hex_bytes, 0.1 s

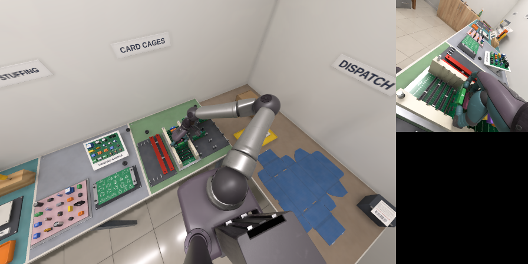R -110 750 401, 2 100 -3, -88 1 -48, 30, tips 15 15 107, 17 77 107, 6 45 63, -10 43 56, -22 42 50. Base. Camera 824, 0 84 55, 100 0 0

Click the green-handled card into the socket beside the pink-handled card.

7D279C77D800800800B0380D7FE8028008008008007F98278017F28288017ED827800800800
